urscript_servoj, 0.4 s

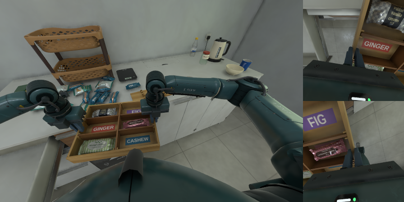R joints 77 28 -82 112 -100 96 82, 389 -63 1038, 1 0 -100, 0 -100 0, 8. L joints 67 65 -70 121 -99 93 54, 387 269 1037, 2 0 -100, 0 -100 0, 8. Torso joints 501. Base. Head -8 44. Camera 111 -12 1433, 71 -10 -69, -14 -99 0
servoj([1.3526, 0.4871, -1.4284, 1.9494, -1.7503, 1.6749, 1.4358]) # right
rq_move(237) # right
servoj([1.1771, 1.1283, -1.2218, 2.1085, -1.7338, 1.6294, 0.9482]) # left
rq_move(237) # left
set_torso([0.501])
set_base([0.000, 0.000, 0.0000])
set_head([-0.1399, 0.7673])

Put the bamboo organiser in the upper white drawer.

servoj([1.3534, 0.4893, -1.4270, 1.9522, -1.7495, 1.6766, 1.4353]) # right
rq_move(254) # right
servoj([1.1782, 1.1318, -1.2198, 2.1102, -1.7344, 1.6307, 0.9508]) # left
rq_move(254) # left
set_base([-0.043, 0.066, 0.0088])
